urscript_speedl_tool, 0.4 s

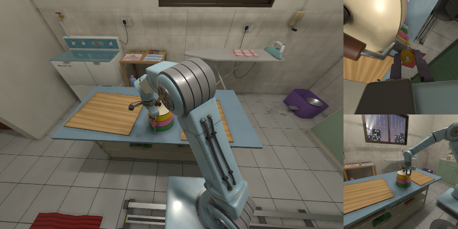R -120 491 449, 0 100 0, 53 0 -85, 26. Base. Camera 674, 0 74 67, 100 0 0

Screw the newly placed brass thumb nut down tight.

speedl(in_tool([0.011, 0.000, 0.000, 0.00, 0.01, 0.73]), a=5)
rq_move(196)
set_base([0.000, 0.000, 0.000])
